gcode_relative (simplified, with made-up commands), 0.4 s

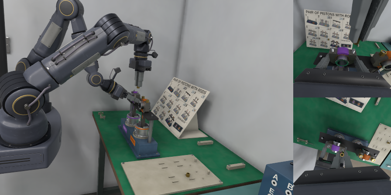R 533 55 275, 0 0 -100, 37 -93 0, 12. L 528 82 195, 91 -2 -42, -3 -100 0, 74. Base. Camera 152 -910 484, 39 88 -25, 92 -38 10

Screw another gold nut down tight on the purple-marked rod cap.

T1 G91 G1 X0.4 Y-0.4 Z-1.7 A0.0 B0.0 C0.0 S0.0
T2 G91 G1 X0.0 Y0.0 Z0.0 A0.0 B0.0 C0.0 S64.0
